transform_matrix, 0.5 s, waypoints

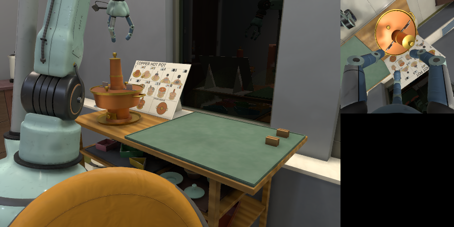R 317 387 402, 7 29 -95, 75 61 24, 64, tips 0 -40 147, 34 20 146, -35 20 147. Base. Camera -163 -704 389, 55 79 -28, 82 -57 -1
matrix: -0.654 0.753 0.070 0.317 0.735 0.611 0.294 0.387 0.178 0.244 -0.953 0.402; gripper: 0.064; thumb: 0.000 -0.040 0.147; index: 0.034 0.020 0.146; middle: -0.035 0.020 0.147
base: 0.000 0.000 0.000

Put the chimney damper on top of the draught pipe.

done
